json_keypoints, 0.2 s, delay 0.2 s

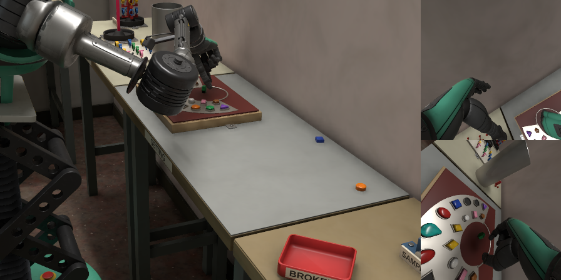R 532 15 70, 36 -17 -92, 42 91 -1, 18, tips 15 24 124, 15 71 125, 6 43 74, -10 40 66, -21 39 59. L 587 119 370, 0 0 -100, -100 0 0, 96, tips 15 12 123, 21 -106 124, 4 -106 125, -13 -107 122, -28 -104 102. Base. Camera -35 -1288 563, 37 83 -42, 92 -39 3
{"right": {"points": [489.1, 36.2, 179.7, 524.1, -2.1, 69.8, 540.1, 32.7, 69.4], "thumb": [14.6, 23.7, 124.3], "index": [15.4, 70.9, 125.4], "middle": [5.8, 43.0, 74.0], "ring": [-10.1, 39.9, 66.2], "little": [-21.1, 39.2, 59.3]}, "left": {"points": [587.3, 118.9, 490.5, 529.2, 118.8, 370.5, 645.2, 118.8, 370.5], "thumb": [15.1, 12.0, 123.1], "index": [21.1, -105.7, 124.2], "middle": [4.0, -106.2, 125.3], "ring": [-12.5, -106.9, 121.5], "little": [-28.1, -104.4, 102.2]}, "base": [0.0, 0.0, 0.000]}

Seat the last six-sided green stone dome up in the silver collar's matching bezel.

{"right": {"points": [516.8, 10.4, 173.6, 531.6, -11.9, 55.0, 543.3, 24.8, 55.8], "thumb": [14.7, 23.6, 124.3], "index": [15.2, 70.2, 125.4], "middle": [5.7, 43.2, 74.3], "ring": [-10.2, 40.0, 65.5], "little": [-21.6, 39.1, 59.4]}, "left": {"points": [587.3, 118.7, 490.5, 529.2, 118.7, 370.5, 645.2, 118.7, 370.5]}}
